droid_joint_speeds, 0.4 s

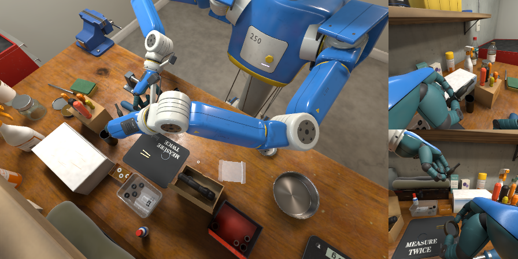R joints 56 84 -59 132 -141 47 -63, 559 -164 126, 28 60 -75, 94 -35 7, 19, tips 17 24 106, 17 70 108, 6 45 65. L joints 77 21 -42 69 70 -60 44, 669 -152 209, -16 -56 -81, -93 36 -6, 2, tips 17 -34 106, 19 -57 108, 7 -45 64. Torso joints 575. Base. Camera 738 168 688, -34 -28 -90, -63 78 0

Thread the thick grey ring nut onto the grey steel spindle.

[-0.45, 0.23, 0.37, -0.12, -0.38, -0.64, 0.70, 0.84, 0.000, 0.000, 0.000, 0.000, 0.000, 0.000, 0.000, 0.000, 0.000, 0.26, -0.06, -0.20, -0.13, -0.11, -0.28, -0.20, 1.00, 0.000, 0.000, 0.000, 0.000, 0.000, 0.000, 0.000, 0.000, 0.000, 0.000, 0.000, 0.000, 0.000]
